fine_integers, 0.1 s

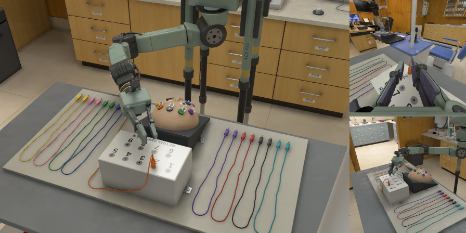R 929 36 200, 70 66 -27, 68 -73 1, 18. Base. Camera 1649 409 896, -73 -30 -62, -37 93 -2
92897,3594,19991,-20449,-8172,-15584,1778,0,0,0

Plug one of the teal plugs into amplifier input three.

90707,5374,21591,-21093,-8341,-14243,1778,-4,-4,0
